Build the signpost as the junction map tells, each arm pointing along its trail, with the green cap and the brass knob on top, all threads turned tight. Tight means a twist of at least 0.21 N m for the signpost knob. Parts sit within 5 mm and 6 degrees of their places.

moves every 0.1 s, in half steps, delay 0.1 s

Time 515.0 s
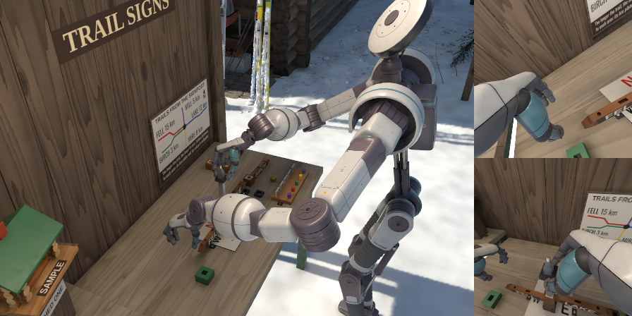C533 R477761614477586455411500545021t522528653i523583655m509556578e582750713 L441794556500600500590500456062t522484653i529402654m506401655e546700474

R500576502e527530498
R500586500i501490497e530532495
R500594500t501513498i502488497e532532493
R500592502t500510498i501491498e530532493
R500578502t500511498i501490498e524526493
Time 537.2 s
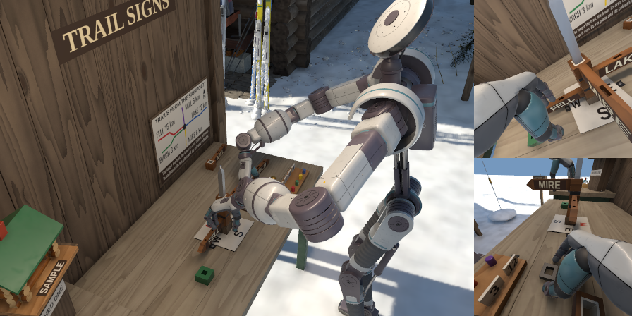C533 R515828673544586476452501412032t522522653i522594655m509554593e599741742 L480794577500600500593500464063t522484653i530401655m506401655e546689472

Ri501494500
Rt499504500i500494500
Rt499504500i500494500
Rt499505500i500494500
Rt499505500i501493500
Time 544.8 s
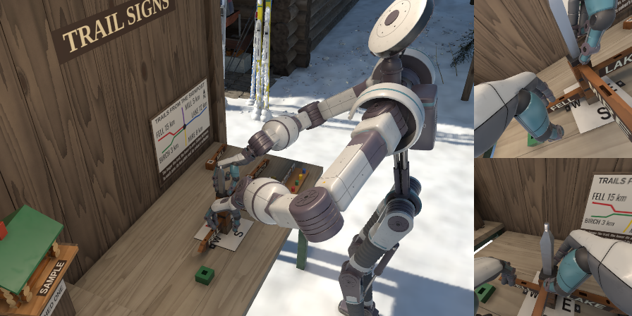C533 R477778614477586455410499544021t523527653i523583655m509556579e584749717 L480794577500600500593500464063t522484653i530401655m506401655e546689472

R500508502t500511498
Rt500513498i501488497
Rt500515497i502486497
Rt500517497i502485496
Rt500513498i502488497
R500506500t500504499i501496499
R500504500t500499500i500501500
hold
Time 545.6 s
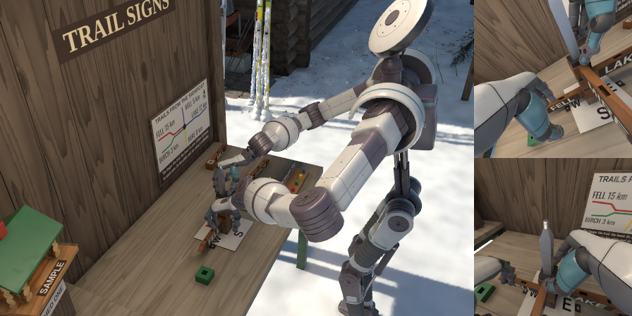C533 R477779614477586455410499544023t524526653i523584655m509556579e584749718 L480794577500600500593500464063t522484653i530401655m506401655e546689472

Rt499499500i499501500
Rt499498500
Rt499496500i499503500
R502502498t498492500i499509499m500499504
Rt497488500i499513500m500499508
Rt496485500i499512500m500498509
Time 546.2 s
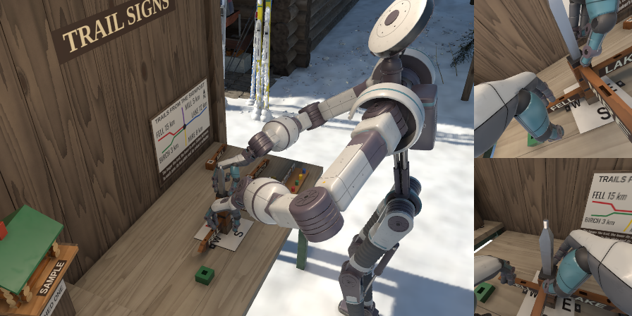C533 R477779614477586455410499544032t524521653i522592654m509554583e584749717 L480794577500600500593500464063t522484653i530401655m506401655e546689472

Rt496487500m500500508
R505496505t497490500m500500506
R509486516m500501504
R515470532t500502500e509484533
R522462540t501507500m500500501e511478541
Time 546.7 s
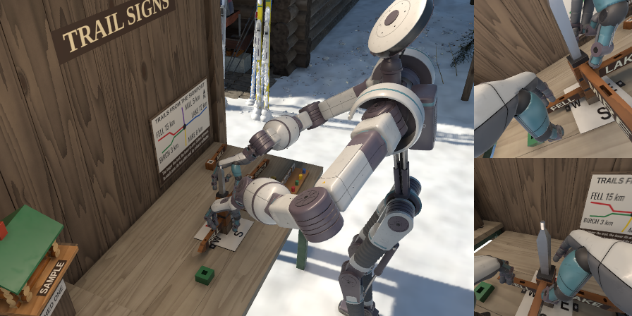C533 R479775618477586455410499544048t520508653i521599655m509554592e585748721 L479794577500600500593500464063t522484653i530401655m506401655e546689472

R516472530t501509500m500500501
hold
hold
hold
Rt500501500
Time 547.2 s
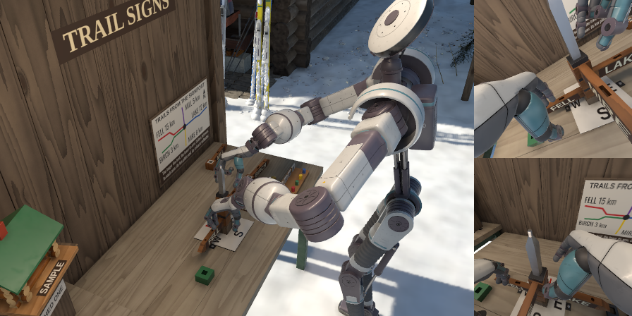C533 R480773621477586455410499544040t521516653i521599655m509554593e587746725 L479794577500600500593500464063t522484653i530401655m506401655e546689472

hold
Rt500499500i500502500m500500501
Rt500493501i502509501m499501514
Rt500482501i505518501m498515539
Rt501479500i506526499m497550556
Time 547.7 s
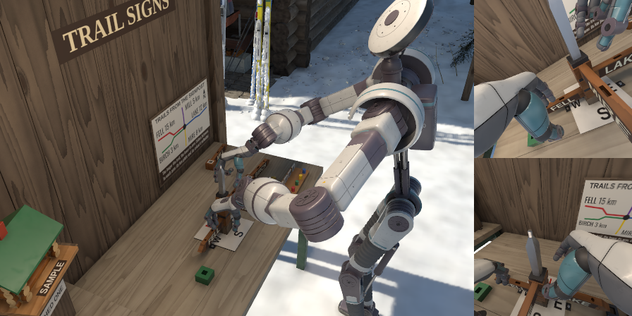C533 R481772621477586455410499544061t521504654i524613656m507560621e587746725 L480794577500600500593500464063t522484653i530401655m506401655e546689472

Rt501479498i507518499m498566546
Rt500486498i504512498m499554522
Rm500529503
Rt500497499m500515499
hold
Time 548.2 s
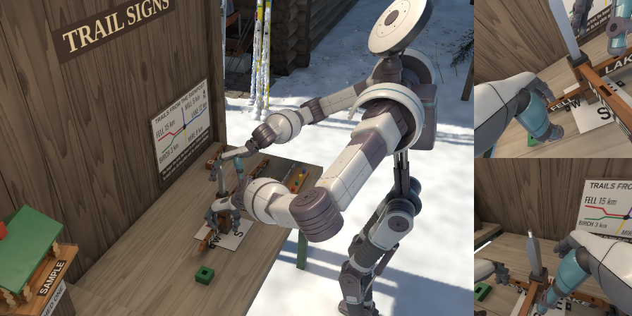C533 R481772621477586455410499544119t521487652i529628654m506625654e587746725 L480794577500600500593500464063t522484653i530401655m506401655e546689472

R498502510t500502501i500497501m500494500
R496508528t500506501i500493500m500488500
R490514553t500509501i501490500m500488500
R487520575500498498500t500511501i501491499m500491500
R484524591t500511500i500491499m500491500e533482553
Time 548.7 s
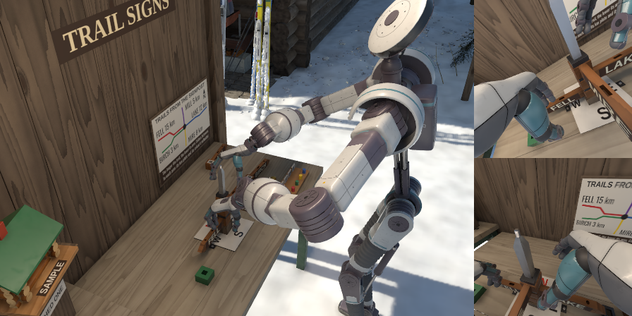C533 R478776633478587455410500543097t522498653i530616654m506614654e590745730 L480794577500600500593500464063t522484653i530401655m506401655e546689472

R481528600500498500500t499511500i500491500m500490500e537480555
R480530604500498500500t500511500i500490500m500489500e539480552
R482530607t500511500i500489500m500490500e538482548
R482528607502498500500t500511500i500494500m500495500
R482532605t500503500i500494500m500497500
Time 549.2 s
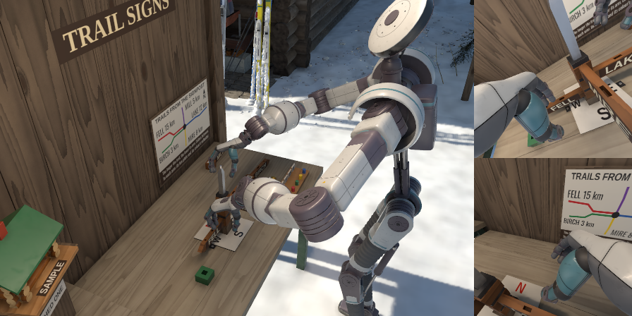C533 R473784659479587456409500541067t521514653i530602654m506601654e600740743 L480794577500600500593500464063t522484653i530401655m506401655e546689472

R480528604500498500500t500503500
R480530604500498500500t500501500i500498500e525476534
R480532606500498500500t500508500i500495500m500496500
R480532604500498500500t500501500i500500501m500499500
R482534605t500504500i500497500m500498500
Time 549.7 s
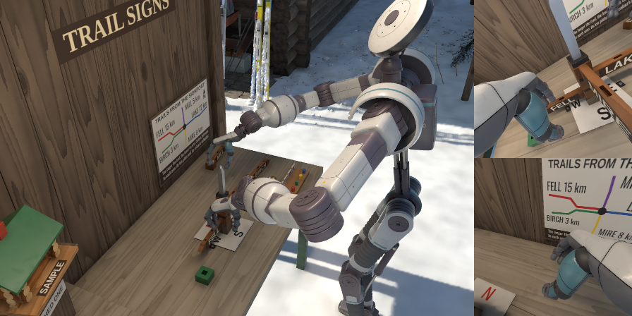C533 R469791683481587455408500540058t522519653i530597655m506598655e606735751 L480794577500600500593500464063t522484653i530401655m506401655e546689472

R483532603502498500500t500498500i500502500m500501500e510478521
R482534605m500501500e504476517
R480534604502498500500
R481538602
R481538602500498498500
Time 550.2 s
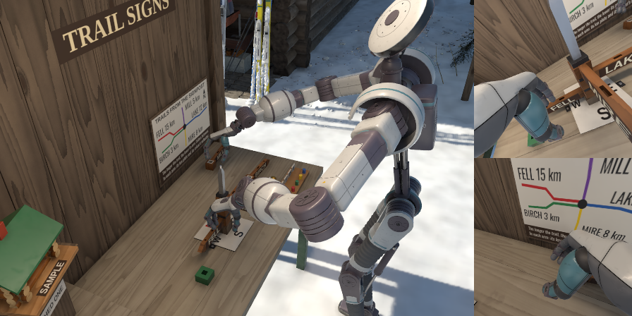C533 R464800710482588456407500538061t521517653i530599655m506599655e607730755 L480794577500600500593500464063t522484653i530401655m506401655e546689472

R481538602
R481540602502498500500
R485544593
R486542581
R488538563502500500500e478510481
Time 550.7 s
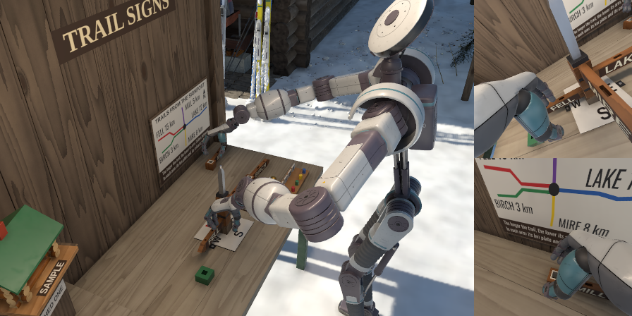C533 R459811736483588455407500536061t521517653i530599655m506599655e603730752 L480794577500600500593500464063t522484653i530401655m506401655e546689472

R493536541
R496526520
R498514508
hold
hold
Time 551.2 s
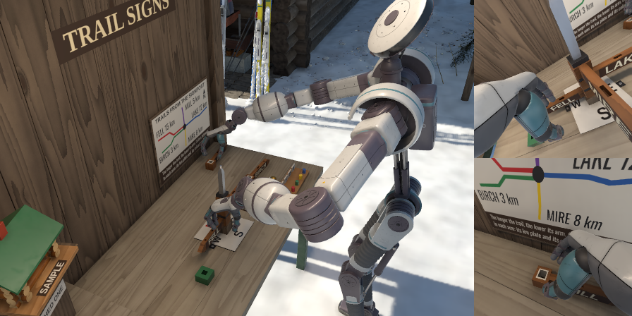C533 R458815740483588456407500536061t521517653i530599655m506599655e600732749 L479794577500600500593500464063t522484653i530401655m506401655e546689472

hold
hold
hold
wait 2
R499508494
R498516489
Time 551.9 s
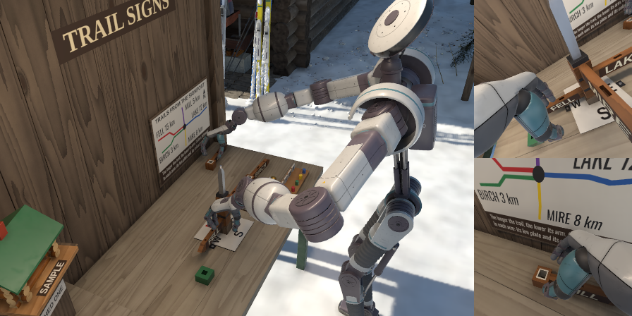C533 R458816740483588456407500536061t521517653i530599655m506599655e600733749 L480794577500600500593500464063t522484653i530401655m506401655e546689472

R497528485
R495530487
R495530487
R495526487
R496522489
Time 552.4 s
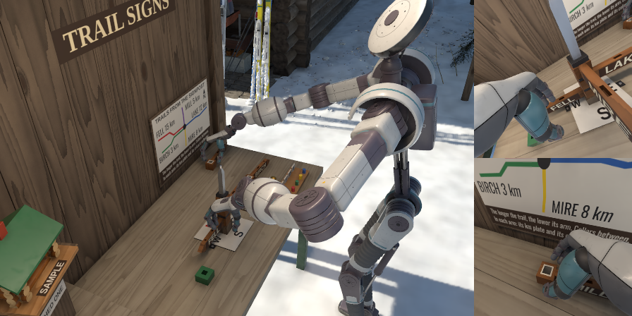C533 R457823736483588456407500536061t521517653i530599655m506599655e598736744 L480794577500600500593500464063t522484653i530401655m506401655e546689472

R497518493
hold
hold
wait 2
Rt500502500i500498500m500498500
Rt500505500i500495500m500495500
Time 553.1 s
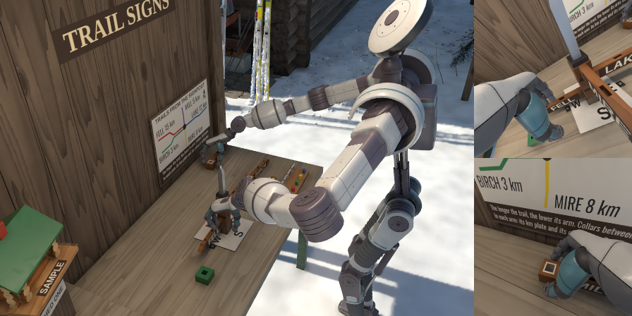C533 R456825735483588456407500536061t521517653i530599655m506599655e597738743 L480794577500600500593500464063t522484653i530401655m506401655e546689472

Rm500495500
Rt500505500i500495500m500495500
Rt500504500i500495500m500495500
Rt500504500i500495500m500495500
Rt500504500i500495500m500495500
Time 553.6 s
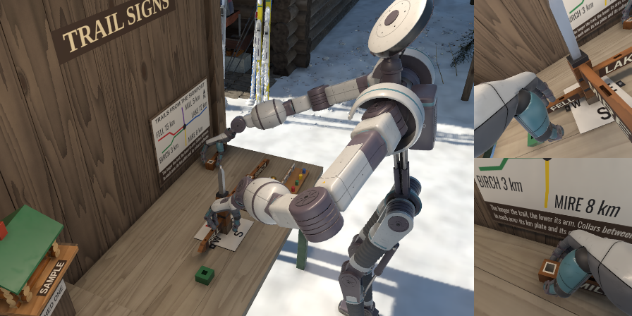C533 R456825735483588456407500536045t522525653i530590655m506590654e597738743 L480794577500600500593500464063t522484653i530401655m506401655e546689472

Rt500504500i500495500m500495500
Rt500504500i500495500m500495500
Rt500501500i500499500m500499500
Rt501512498i500494499m500497499
Rt502524494i500487496m500494497
Rt502531491i500481494m500490496
R500496500
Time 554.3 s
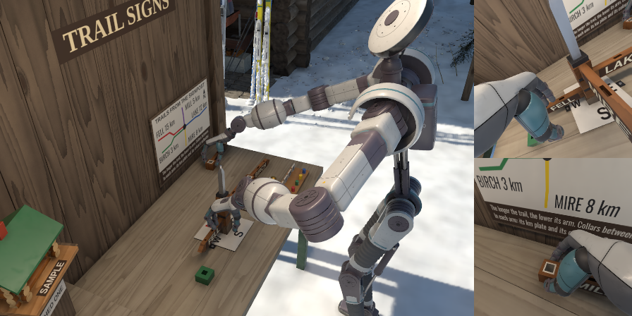C533 R456825735483588456407500536038t522528653i530586654m506587654e597738743 L480794577500600500593500464063t522484653i530401655m506401655e546689472

R500488500t502530492i499480495m501489497
R500480500
R500474500
R500464500e505476522
R500456498
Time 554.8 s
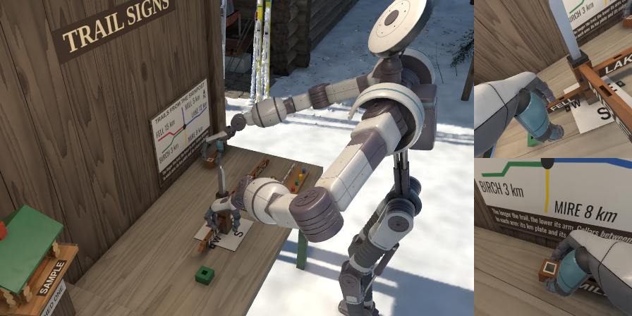C533 R456820735483588456407500536038t522528653i529586654m506587655e598735746 L480794577500600500593500464063t522484653i530401655m506401655e546689472

R502446484500492500500
R504444466500484498500
R503436443500476498500
R501426424500470498500
R503424415500466500500e488472508
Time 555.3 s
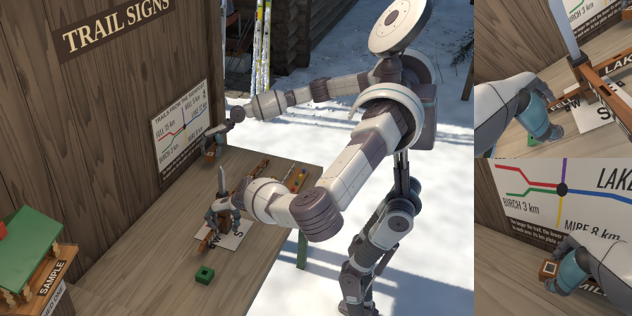C533 R457805724490589455402500522038t522528653i529586654m506587655e599729750 L480794577500600500593500464063t522484653i530401655m506401655e546689472

R503426413500466500500e485472505
R504426411500466500500e480474499
R504428409500466498500e475478494
R505428407500466498500e471478491
R505428407500464500500e466478486
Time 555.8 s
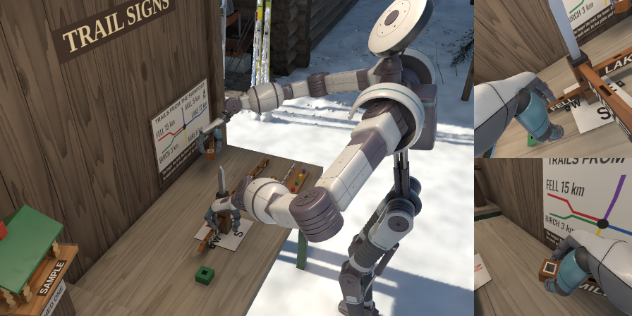C533 R459786702503589454400500492038t522528653i529586654m506587655e594722750 L480794577500600500593500464063t522484653i530401655m506401655e546689472

R505432407500464500500
R503428406500466500500
R504432402500466498500
R503432404500466500500
R503430404500466500500e452470469
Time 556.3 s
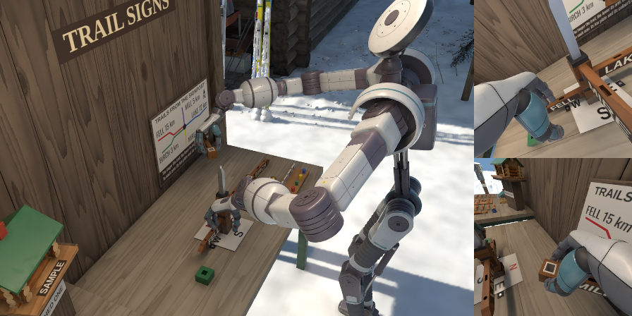C533 R461767675518589458408500460038t522528653i529586654m506587655e584717744 L480794577500600500593500464063t522484653i530401655m506401655e546689472

R505434405500466500500e450468466
R505432405502466500500
R506434403502468500500
R504434402500468500500
R504436402500466500500
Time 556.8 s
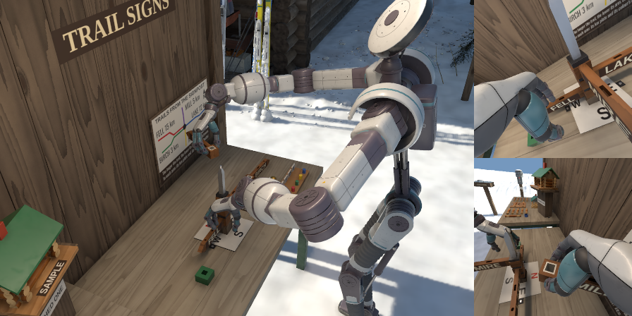C533 R463750651529590466424500435038t522528653i529586654m506587655e571710734 L480794577500600500593500464063t522484653i530401655m506401655e546689472

R506438401500466500500e444466438
R506438401500468500500e445462434
R506440401502468500500e445462428
R506444401502468500500e446466422
R507454407500470500500e453470426
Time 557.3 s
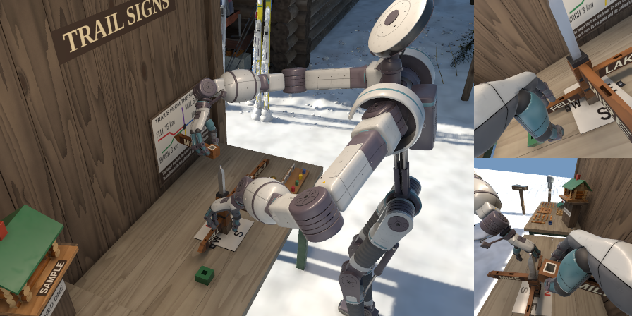C533 R466736629536590475443500418038t522528653i529586654m506587655e557701716 L480794577500600500593500464063t522484653i530401655m506401655e546689472

R506464421500476500500
R503482443500482500500
R502498464500488500500
R502504484500494500500
hold
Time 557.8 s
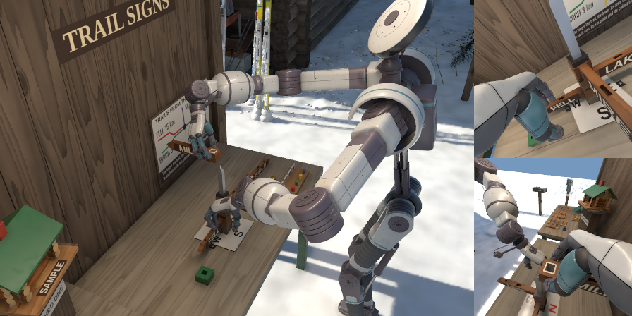C533 R467732615540590481456500410038t522528653i529586654m506587655e551698704 L480794577500600500593500464063t522484653i530401655m506401655e546689472

hold
R500498500500500502500
R502500498
R510504494
R519506488
